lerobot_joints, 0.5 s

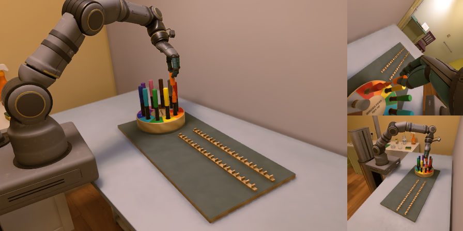R joints -5 40 28 67 131 -98 -58, 530 78 222, 0 0 -100, 0 -100 0, 8, tips 14 30 105, 17 48 105, 4 53 106. Torso joints 552. Base. Camera 63 -745 474, 44 80 -40, 86 -51 -7
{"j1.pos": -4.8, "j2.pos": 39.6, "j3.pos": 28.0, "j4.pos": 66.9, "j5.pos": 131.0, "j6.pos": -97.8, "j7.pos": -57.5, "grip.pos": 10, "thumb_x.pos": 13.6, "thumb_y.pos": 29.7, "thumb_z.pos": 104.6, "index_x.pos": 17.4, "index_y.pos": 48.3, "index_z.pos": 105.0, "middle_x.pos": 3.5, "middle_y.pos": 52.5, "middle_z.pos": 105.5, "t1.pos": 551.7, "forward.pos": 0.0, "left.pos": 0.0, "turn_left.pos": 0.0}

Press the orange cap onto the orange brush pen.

{"j1.pos": -4.8, "j2.pos": 40.5, "j3.pos": 27.9, "j4.pos": 67.5, "j5.pos": 130.8, "j6.pos": -96.6, "j7.pos": -56.7, "grip.pos": 0, "thumb_x.pos": 13.5, "thumb_y.pos": 39.3, "thumb_z.pos": 101.5, "index_x.pos": 17.2, "index_y.pos": 45.2, "index_z.pos": 104.0, "middle_x.pos": 3.8, "middle_y.pos": 45.5, "middle_z.pos": 102.5, "t1.pos": 551.7, "forward.pos": 0.0, "left.pos": -0.1, "turn_left.pos": 0.0}
